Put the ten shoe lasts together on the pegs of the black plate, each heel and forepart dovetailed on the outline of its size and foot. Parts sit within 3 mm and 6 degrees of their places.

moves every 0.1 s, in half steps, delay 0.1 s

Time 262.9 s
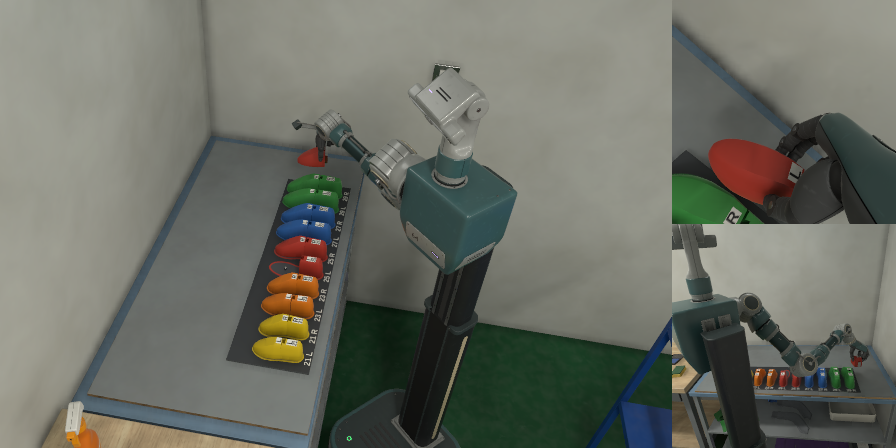C543 R509839706499600501503499600036t515521624i524573625m507570625r490541558l479541552e567804622

R443498407499506504500e479526471
R444500407499508504500r500502499e473528469
R442498409499508504500e469526467
R443498407501506504500e467524467
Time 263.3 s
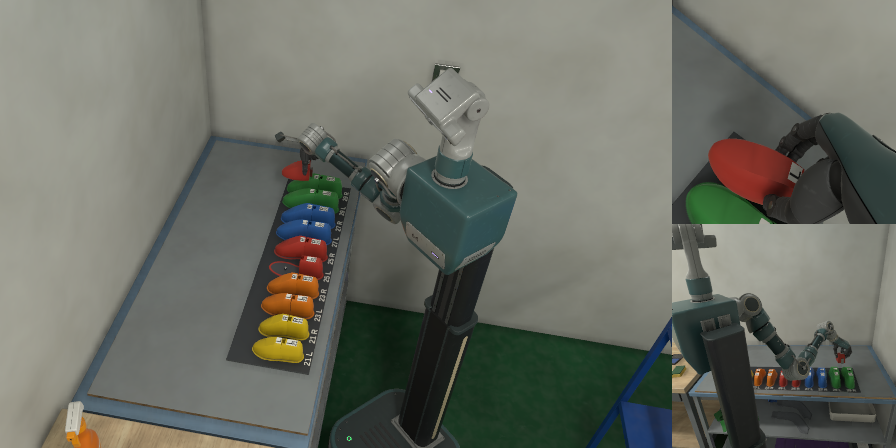C543 R497839687496600501509499600036t515521624i524573625m507570625r490542556l478542551e563811614

R444498407501506504500e466522466
R444502409499506504500e461522467
R447506412499506504500e460518469
R457514431499506502500
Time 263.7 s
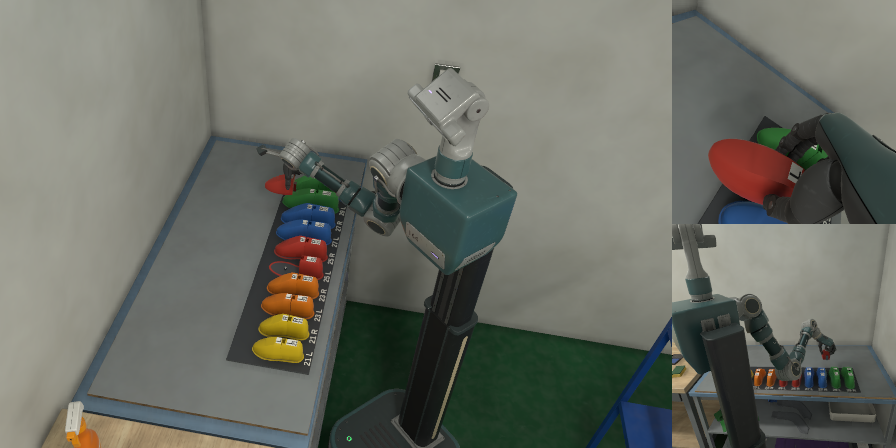C543 R484840667493600502514499599036t515521624i524573625m507570625r490543556l478542551e556816606

R472516454
R487512476
R498504493499500502500
R503498499
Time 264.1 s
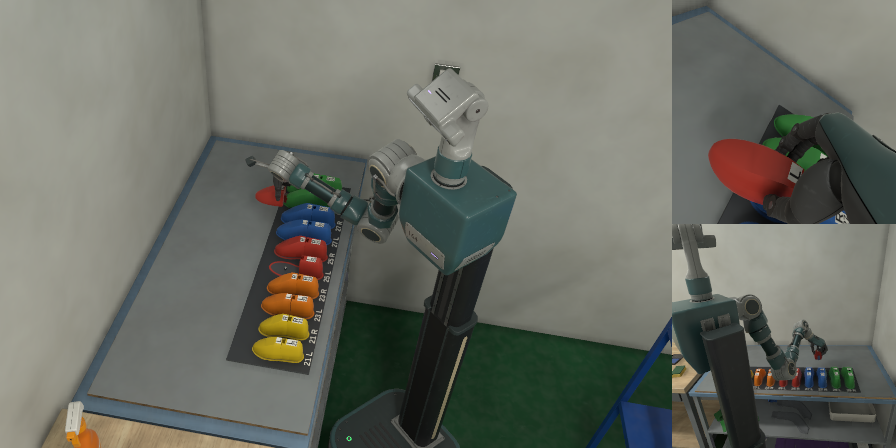C543 R478843659493600502516499599036t515521624i524573625m507570625r490543556l478542551e552819601

hold
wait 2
R502498501
hold
hold
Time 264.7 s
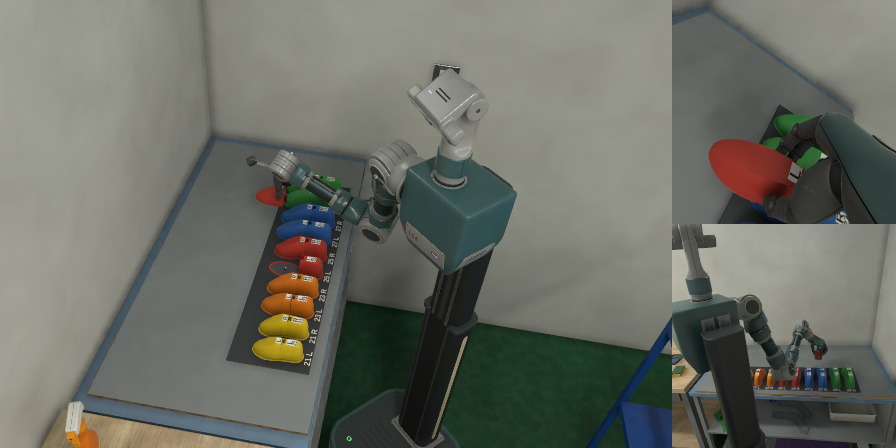C543 R478843659493600502516499599036t515521624i524573625m507570625r490543556l478542551e552819600

R503498499
hold
hold
B501503500
B505512500
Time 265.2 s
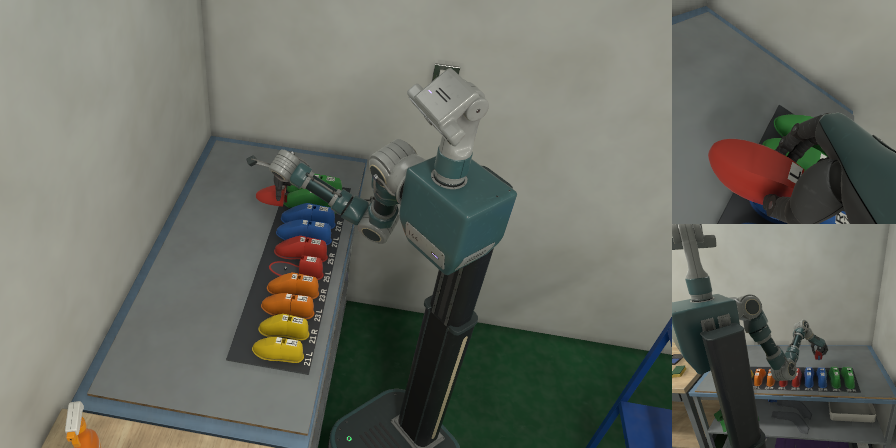C543 R479843660493600502516499599036t515521624i524573625m507570625r490543556l478542551e552819600

B510524499
B514536499
B518546499
B521554499
